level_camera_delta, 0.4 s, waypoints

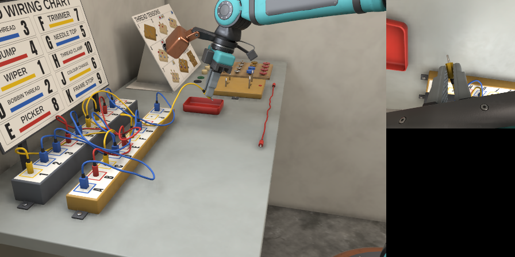R 45 347 1031, -29 96 -6, 23 1 -97, 11. Base. Camera 455, 0 41 91, 100 0 0

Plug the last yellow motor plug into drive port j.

R412502479493528563489 B500500500
